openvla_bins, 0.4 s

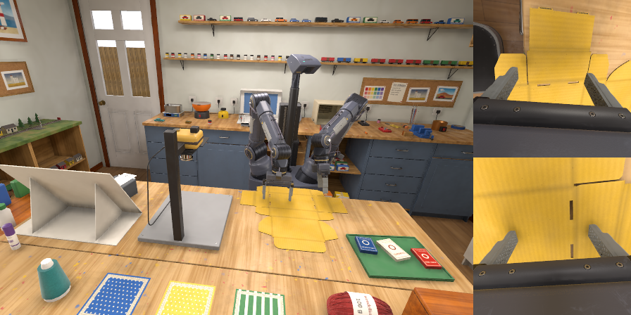R 190 188 1130, -3 95 30, -99 -6 10, 110. L 407 143 1129, 7 99 11, -13 12 -98, 103. Base. Camera 627, 3 -92 -39

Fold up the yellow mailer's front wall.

128 136 132 128 128 128 255 90 113 175 112 120 151 255 128 128 128
